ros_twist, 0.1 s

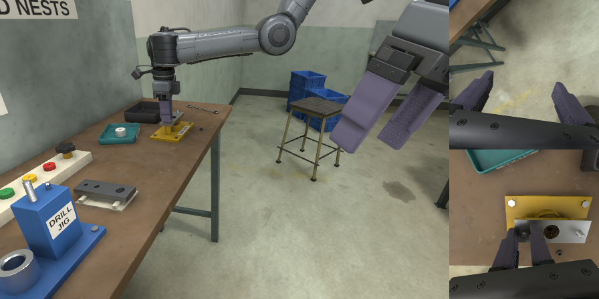R 451 -502 73, 0 0 -100, -53 -85 -1, 22. L 426 129 250, 21 -22 -95, -98 -2 -21, 94. Camera 703 264 364, -47 -76 -46, -86 52 2

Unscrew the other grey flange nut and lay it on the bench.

right_twist: {linear: {x: 0.001, y: 0.001, z: 0.000}, angular: {x: -0.06, y: 0.05, z: -0.08}}
right_gripper: {position: 0.000}
left_twist: {linear: {x: 0.000, y: 0.000, z: 0.000}, angular: {x: 0.00, y: 0.00, z: 0.00}}
left_gripper: {position: 0.094}
